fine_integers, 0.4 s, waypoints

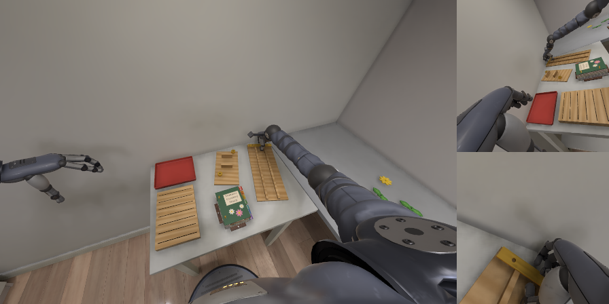R 686 -411 12, -1 0 -100, 96 -27 0, 20, tips 17 22 106, 17 71 107, 6 44 74, -10 40 66, -21 39 60. L 485 315 281, 0 -24 -97, -51 84 -21, 96, tips 15 12 123, 21 -106 124, 4 -106 125, -13 -107 122, -28 -104 102. Base. Camera 126 -25 671, 64 -21 -74, -31 -95 0
68634,-41099,1246,-25034,-18944,78,1986,1712,2249,10641,1704,7072,10734,575,4399,7395,-1011,4010,6635,-2104,3888,5980,48478,31466,28089,7998,-29492,3662,9600,1509,1199,12309,2107,-10567,12423,399,-10621,12530,-1252,-10689,12155,-2812,-10439,10221,0,0,0

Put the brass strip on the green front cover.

68563,-41078,1236,-25047,-18951,73,1145,1812,3049,10641,1804,6272,10734,576,4408,7395,-1019,4022,6555,-2144,3885,5908,48429,31456,28119,7999,-29495,3663,9600,1509,1197,12309,2107,-10567,12423,399,-10621,12530,-1252,-10688,12155,-2812,-10439,10221,-1,-1,3
